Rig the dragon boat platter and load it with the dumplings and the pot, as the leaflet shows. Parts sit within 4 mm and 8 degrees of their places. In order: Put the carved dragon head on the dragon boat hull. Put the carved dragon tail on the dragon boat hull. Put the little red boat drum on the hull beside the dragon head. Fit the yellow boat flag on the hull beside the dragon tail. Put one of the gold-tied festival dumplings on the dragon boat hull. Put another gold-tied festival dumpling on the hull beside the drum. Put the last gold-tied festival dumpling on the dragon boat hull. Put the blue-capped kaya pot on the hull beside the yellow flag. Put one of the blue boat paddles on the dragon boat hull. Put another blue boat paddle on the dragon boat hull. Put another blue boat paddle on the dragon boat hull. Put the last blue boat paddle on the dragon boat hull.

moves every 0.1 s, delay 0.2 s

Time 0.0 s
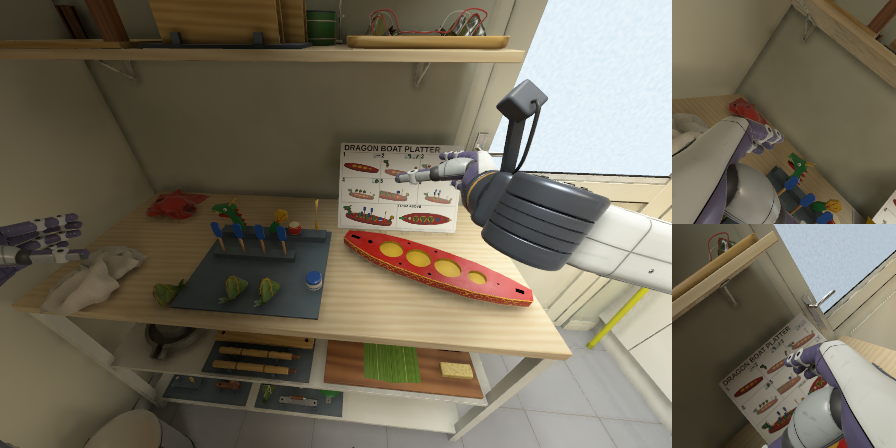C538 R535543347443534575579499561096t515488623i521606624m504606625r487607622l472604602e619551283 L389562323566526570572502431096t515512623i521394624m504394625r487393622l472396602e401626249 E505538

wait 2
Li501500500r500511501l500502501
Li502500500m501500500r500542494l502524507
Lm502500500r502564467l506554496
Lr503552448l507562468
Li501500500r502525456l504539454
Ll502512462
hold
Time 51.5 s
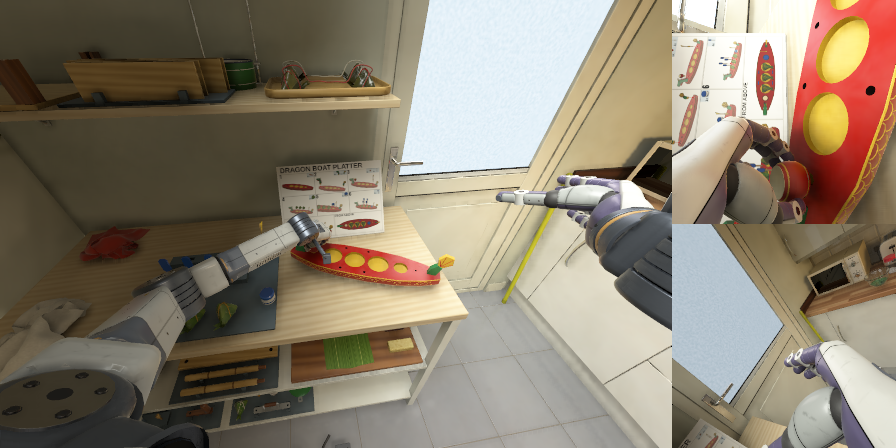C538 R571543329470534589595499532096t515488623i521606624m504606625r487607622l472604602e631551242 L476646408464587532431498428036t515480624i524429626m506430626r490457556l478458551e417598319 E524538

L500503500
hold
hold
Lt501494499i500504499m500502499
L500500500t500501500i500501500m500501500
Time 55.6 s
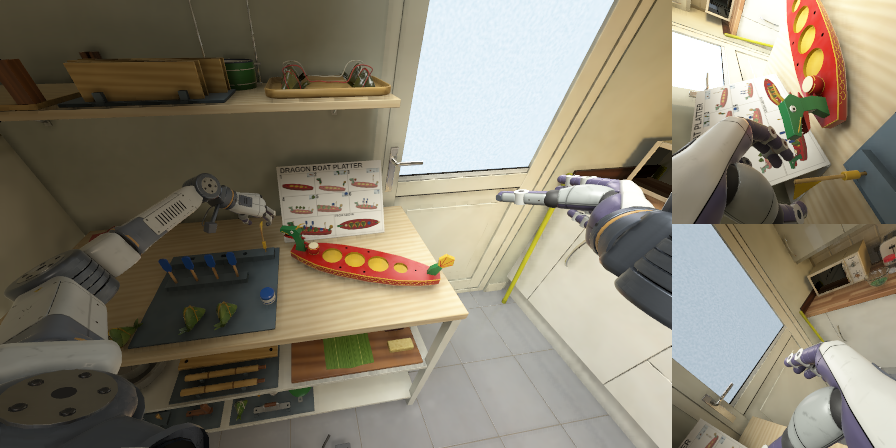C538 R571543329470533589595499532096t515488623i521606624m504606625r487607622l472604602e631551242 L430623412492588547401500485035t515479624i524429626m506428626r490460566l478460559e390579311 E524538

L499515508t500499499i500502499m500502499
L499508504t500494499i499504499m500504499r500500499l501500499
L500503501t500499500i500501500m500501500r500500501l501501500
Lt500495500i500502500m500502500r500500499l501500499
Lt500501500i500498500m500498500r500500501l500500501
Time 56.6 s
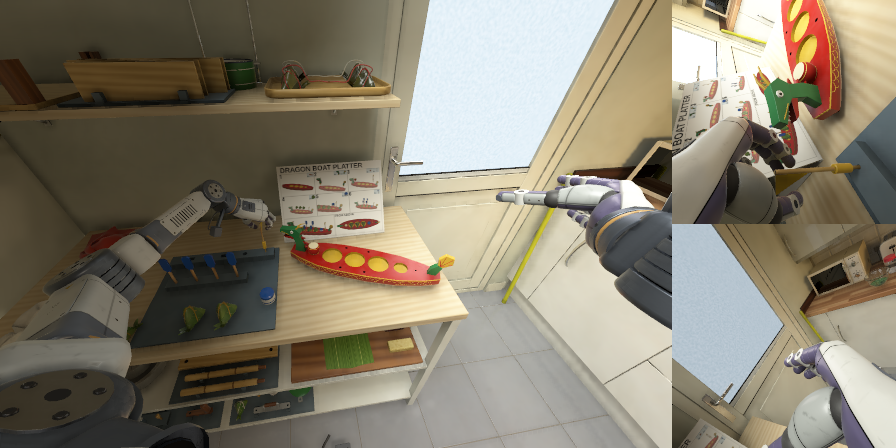C538 R571543329470534589595499532096t515488623i521606624m504606625r487607622l472604602e631551242 L429630416492589546401500484022t515472624i523435625m506435625r490460566l479461560e395582314 E524538

Lt500497500i500504500m500504500
Lt500497500m500504500
Li500504500m500504500
Lt500497500i500504500m500504500
Lt500497500i500504500m500504500
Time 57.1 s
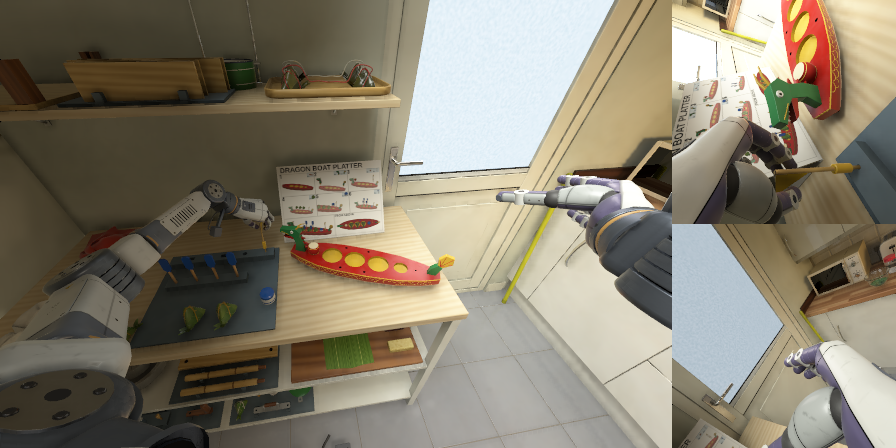C538 R571543329470534589595499532096t515488623i521606624m504606625r487607622l472604602e631551242 L429630416492589546401500484011t515467624i523441625m506441625r490460566l479461560e395582314 E524538

Lt500497500i500504500m500504500
Lt500497500i500504500m500504500
Lt499497500i500504500m500504500
Lt499497500i500505500m500504500
Lt500499500i500501500m500501500
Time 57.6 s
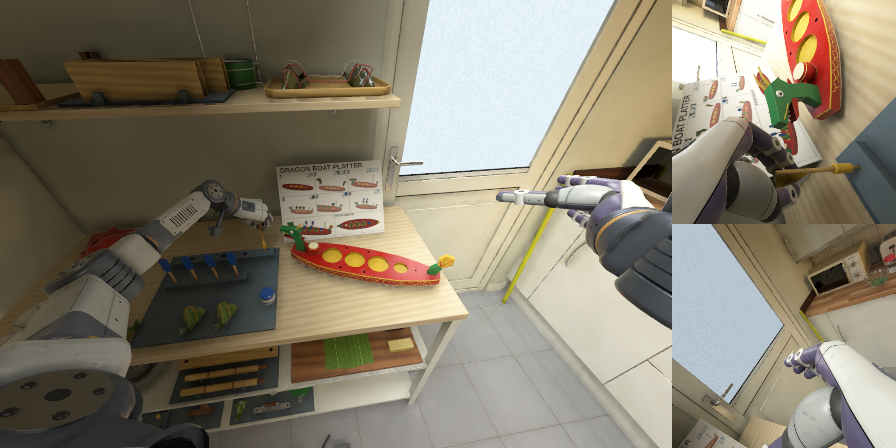C538 R571543329470534589595499532096t515488623i521606624m504606625r487607622l472604602e631551242 L429630416492589546401500484001t515463624i524447625m506447625r490460566l479461560e395582314 E524538

Lt501494498i499502498m500502498r500500498l500500499
Lt501488496i499504498m500504497r500500497l500500497
Lt501487495i499505497m500505497l501500497
L500499501i499506498m500505498r500500497
L500493501t501489496m499506497r500500497l501499498
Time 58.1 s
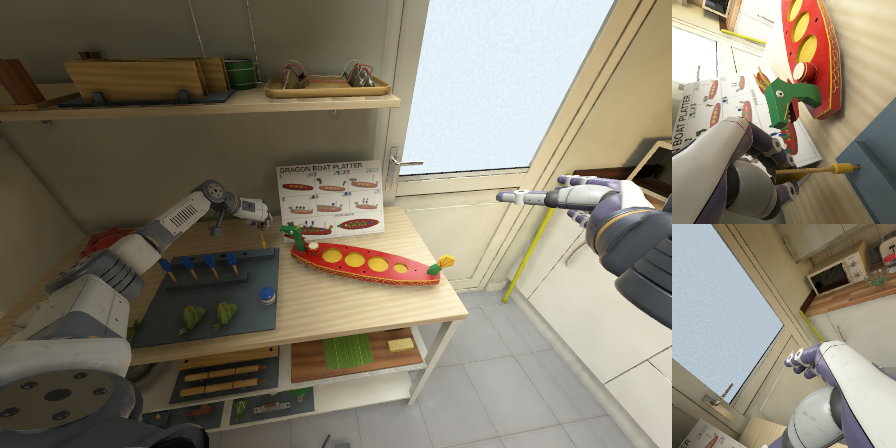C538 R571543329470534589595499532096t515488623i521606624m504606625r487607622l472604602e631551242 L429630416492589546401500484000t515461623i524448625m506448624r490460564l479461557e395582314 E524538

L500486500l500500498
L502476499r500500497l500500498
L506469497r500500497l500500498
L520468491500502499500
L535473485500503499500i498506498m500505498r500499497l500499498
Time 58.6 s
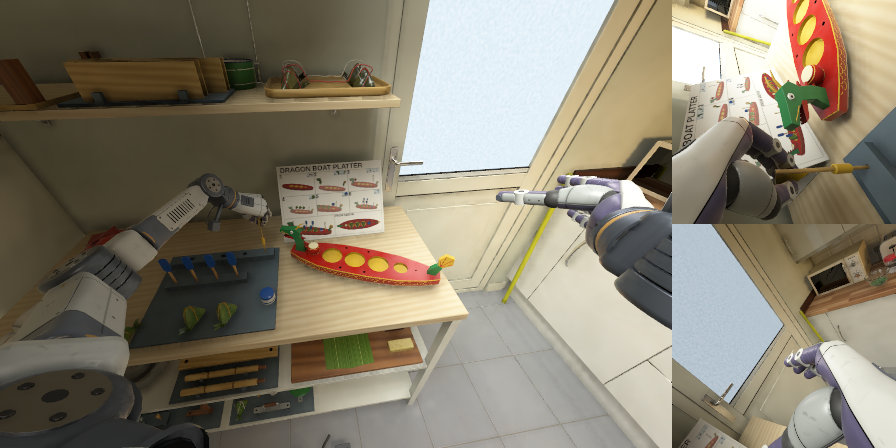C538 R571543329470534589595499532096t515488623i521606624m504606625r487607622l472604602e631551242 L431620416492589546401500484000t515461623i524448625m506448624r490460559l479460554e394579314 E524538

L548483479500505499500
L554490477500505500500e499498499
L556496475500506499500r499499499l500499498
L557498475500505499500
L557500476500506499500
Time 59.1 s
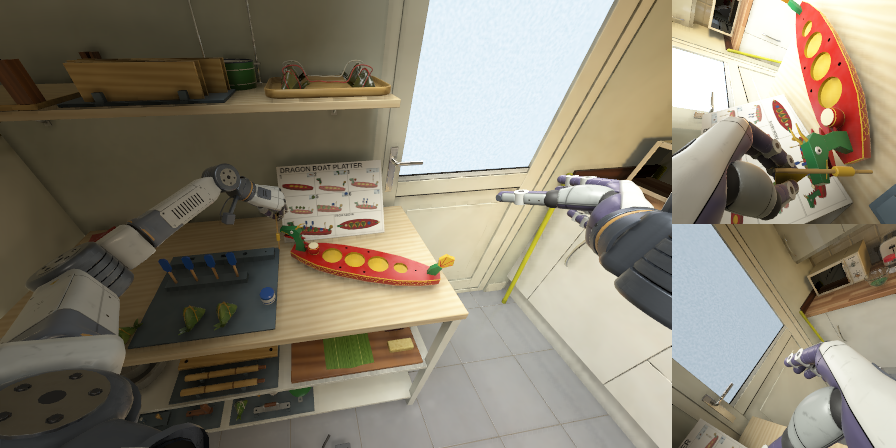C538 R571543329470534589595499532096t515488623i521606624m504606625r487607622l472604602e631551242 L455613405497588547400501493000t515461623i523448625m506448625r490459557l478459551e392577314 E524538

L557499478500506499500r500498499
L557499480500506499500
L559500482500505499500
L560500484500505499500
L560499487500505499500e533508517
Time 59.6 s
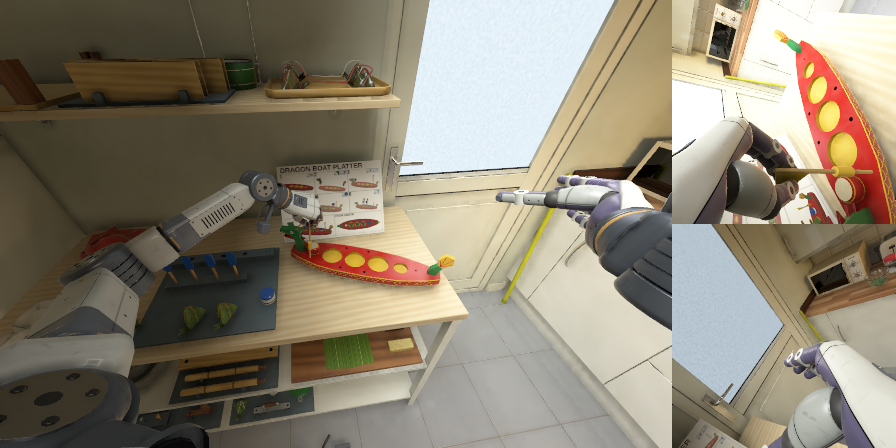C538 R571543329470534589595499532096t515488623i521606624m504606625r487607622l472604602e631551242 L484613396502588547400502502000t515461623i523448625m506448625r490457556l478458551e401582319 E524538

L560499489500506499500e536506517
L561499491500506499500
L562500493500505499500
L562499496500505499500
L561499498501505499500
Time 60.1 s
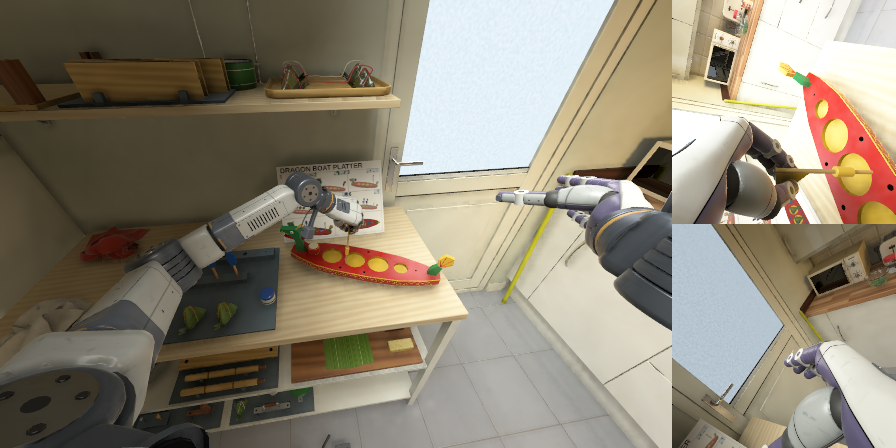C538 R571543329470534589595499532096t515488623i521606624m504606625r487607622l472604602e631551242 L511613392507588546401503510000t515461623i523448625m506448625r490457556l478458551e420586327 E524538

L561499500501505499500
L562499500500505499500
L562499501500505499500
L559499501501505499500
L556500501501505499500
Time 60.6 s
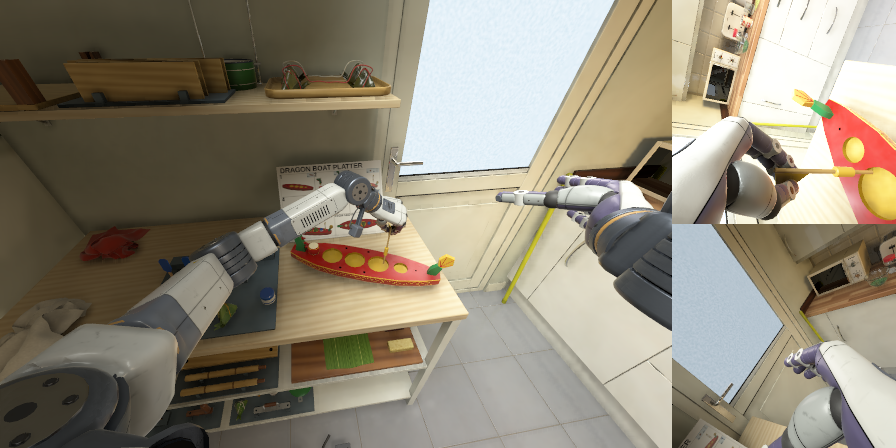C538 R571543329470534589595499532096t515488623i521606624m504606625r487607622l472604602e631551242 L542613392512589545402504519000t515461623i523448625m506448625r490457556l478458551e447585333 E524538

L547505501501504499500
L536510500500503499500
L521514501
L509515500
L501511501
